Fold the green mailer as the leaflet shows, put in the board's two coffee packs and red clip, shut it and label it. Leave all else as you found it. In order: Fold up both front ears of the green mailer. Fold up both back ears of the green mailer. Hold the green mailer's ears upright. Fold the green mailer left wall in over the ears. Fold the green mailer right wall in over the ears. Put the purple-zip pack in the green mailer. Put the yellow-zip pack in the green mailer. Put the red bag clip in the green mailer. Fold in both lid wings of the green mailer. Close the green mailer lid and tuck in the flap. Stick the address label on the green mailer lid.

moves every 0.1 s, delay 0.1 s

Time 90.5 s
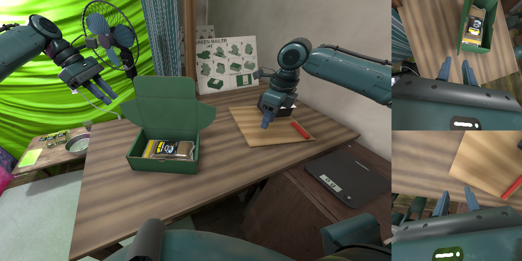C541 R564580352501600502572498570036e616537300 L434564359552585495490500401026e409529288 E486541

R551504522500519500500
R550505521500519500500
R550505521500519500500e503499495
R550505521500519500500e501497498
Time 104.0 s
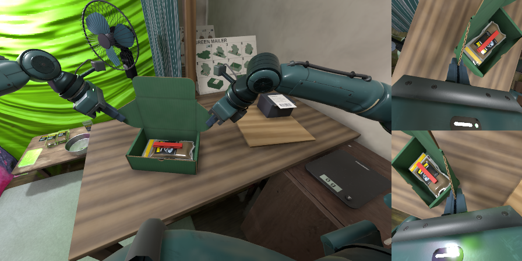C541 R512574345459584535564499577002e606541310 L442575349545585529553500415002e383531266 E486541

R493501496500520500500 L507499495500481500500
R493501498500520499500 L507500497500481500500
R492500500499520499500 L508500498500480500500
R492500501500520499500 L508500500501480500500
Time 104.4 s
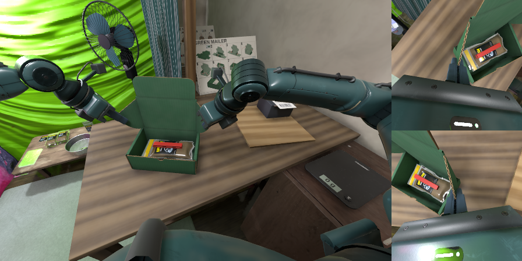C541 R509575343471584545584500554002e599540315 L445575347534585540575500434002e382526263 E486541

R492500503500520499500 L509499502501480500500
R491500505500520500500 L509500504500480499500e511487510
R491500506500520500500 L510499505500480500500
R491500507500520499500 L510500505500480500500
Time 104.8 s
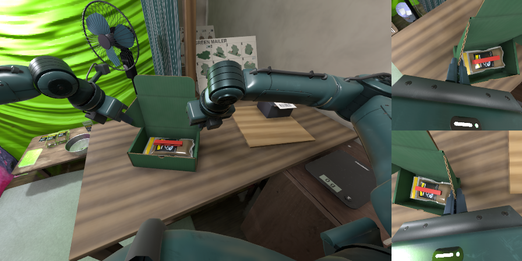C541 R505575344485584552596500527002e588539321 L448575347521585549591500460002e385522266 E486541

R492500508500519499500 L510500506500481500500
R491500509500519500500 L510500508500481500500
R492501509501518500500e474490506 L510500508502482500500
R495503506507512499500e483484503 L506503504507488499500
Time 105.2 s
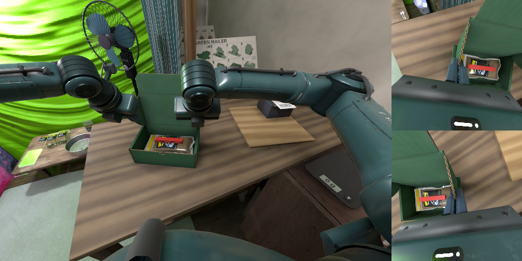C541 R501575348501585553600500498002e575539325 L452575350506585553599501488002e392518272 E486541

R498506501513504499500e491491501 L502506501513496499500e496502497
R500508499516500498500e493499501 L500508499516500499500
R500509500516499498500 L500508499516500499500
R500511500516499498500 L500510500516500499500
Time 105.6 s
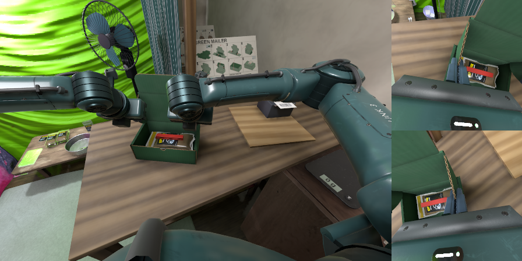C541 R500577349507576565599501487002e570534326 L454577351502575566600499498002e393518273 E486541

R500510500516500498500 L500509500516500499500
R500511500516500498500 L500510500516500500500
R500511500516500499500 L500510500515500500500e496522501
R500512498516500499500 L500511499515500500500e495523500
